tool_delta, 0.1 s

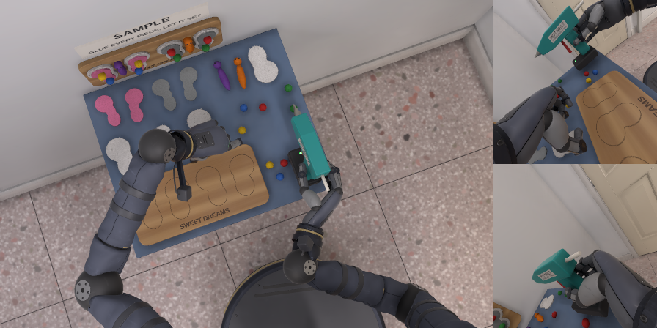R 140 1275 181, -34 18 92, 94 0 35, 22, tips 16 28 124, 20 65 125, 3 64 125, -13 63 122, -28 62 109. L -74 1328 217, 0 100 0, -94 0 -34, 30, tips 16 -16 107, 16 -78 107, 6 -43 74, -10 -40 66, -22 -39 60. Base. Camera 2164, 0 99 14, 100 0 0

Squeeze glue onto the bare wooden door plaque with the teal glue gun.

R524500507508491492485t503533486i500481493m500490497r501496498l500499500 L500500500500500500501t500500500i500500500r500500501l500500500
